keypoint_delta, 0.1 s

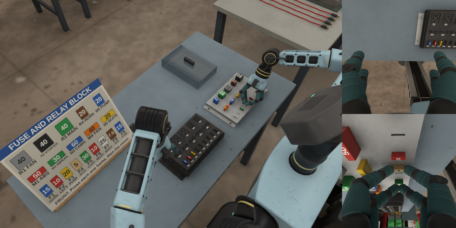R 325 981 754, -31 89 -35, 75 0 -67, 15, tips 19 -16 130, 19 15 131, -19 7 128, -19 -7 128. L -55 772 367, 0 100 0, 66 0 75, 112, tips 19 66 131, 19 -66 131, -19 -66 131, -19 66 131. Base. Camera 1026, -1 82 58, 100 2 0

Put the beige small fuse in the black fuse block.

R500494500510499491488499510t500506498i500491497m500498499r500502499 L500500500 B500500500
